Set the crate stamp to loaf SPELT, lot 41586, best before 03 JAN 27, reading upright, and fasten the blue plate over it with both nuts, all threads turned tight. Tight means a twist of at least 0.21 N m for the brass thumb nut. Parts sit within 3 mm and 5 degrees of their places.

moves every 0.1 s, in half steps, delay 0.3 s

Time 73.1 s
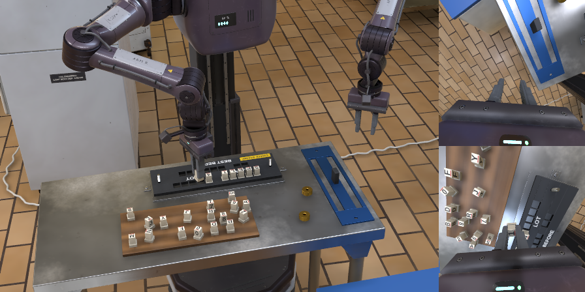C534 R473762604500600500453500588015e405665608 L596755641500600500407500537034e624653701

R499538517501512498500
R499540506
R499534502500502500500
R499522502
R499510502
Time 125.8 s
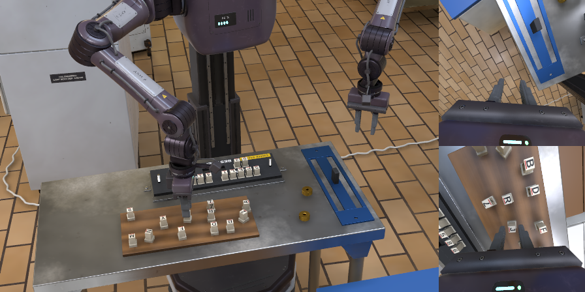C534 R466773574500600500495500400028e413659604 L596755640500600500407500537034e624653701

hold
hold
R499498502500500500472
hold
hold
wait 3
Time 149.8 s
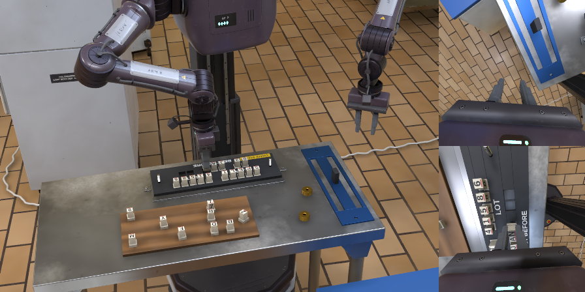C534 R477773629500600500481500598015e412676607 L596756640500600500407500537034e624653701

R498510499
R499508502e505500498
R499508502e506498496
R497506501
hold
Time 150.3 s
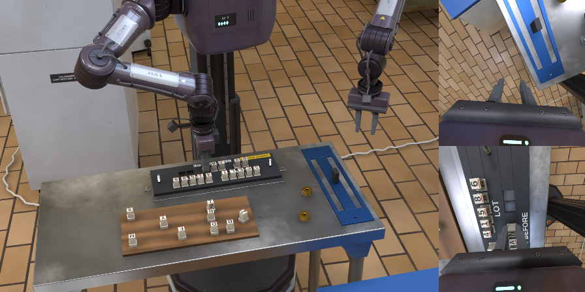C534 R477776629500600500481500598015e412677607 L596755640500600500407500537034e624653701

R499502502
hold
hold
R497500501
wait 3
R499500502500500500513
hold
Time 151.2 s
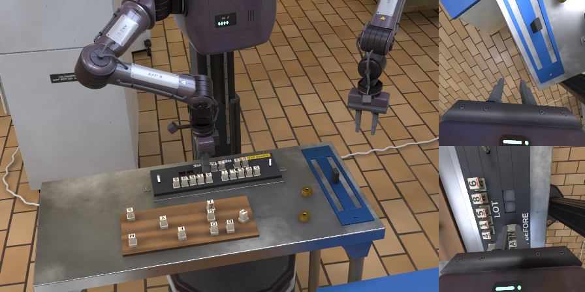C534 R477777629500600500481500598015e412677607 L596756640500600500407500537034e624653701

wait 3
R497498501
hold
hold
R499490502
R499478502
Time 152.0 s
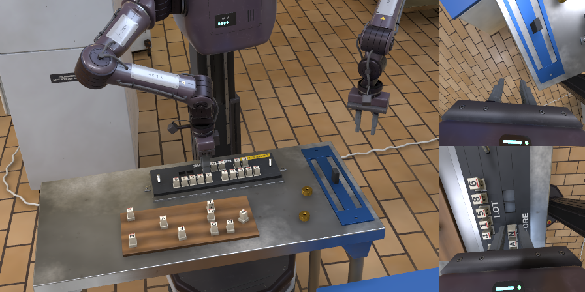C534 R477777629500600500481500598028e413677607 L596756640500600500407500537034e624653701

R501458498
R502446492500504500500
R511454476500514500500
R520474458500524500500
R532488431500536500500
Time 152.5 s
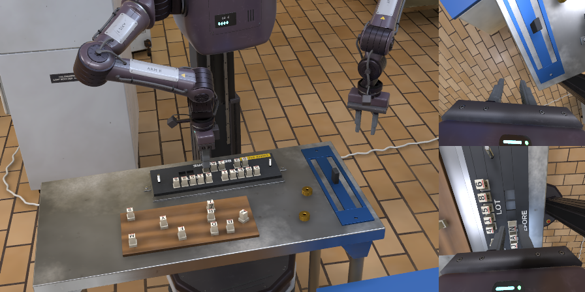C534 R477770628500600500481500598028e412675606 L596756640500600500407500537034e624653701

R544496412500546500500e534490483
R550498400500552500500
R552500394500554500500
R552498394500556500500
R551498396498556499500
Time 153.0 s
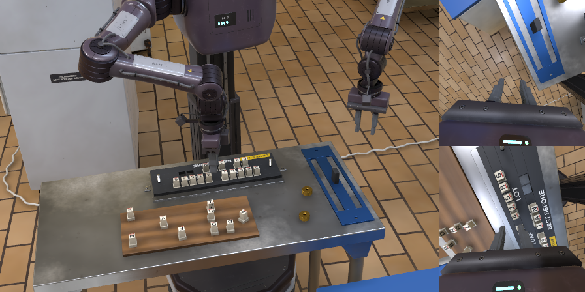C534 R485765611500600500513500599028e416671604 L596755640500600500407500537034e624653701

R547500405498550499500
R540506415498544499500e562502490
R532512433498536499500
R520514452498526499500
R509510476498514499500
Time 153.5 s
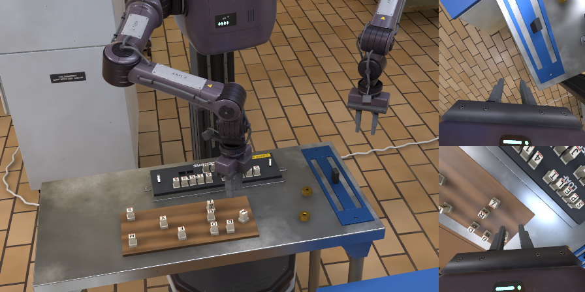C534 R500765582500600501560500580028e431672599 L596756640500600500407500537034e624653701

R502502490
hold
R497498501500500500500
hold
hold
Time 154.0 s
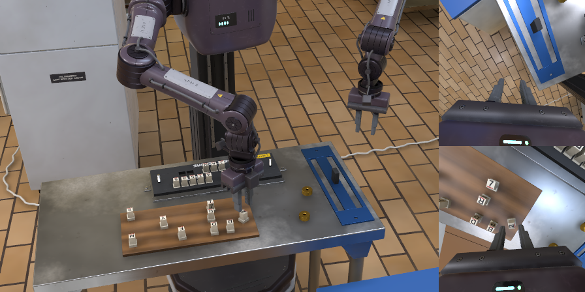C534 R504768572500600500573500568028e440673599 L596756641500600500407500537034e624653701

R497510501
R497522501
R496532503
R499534502
R499526502
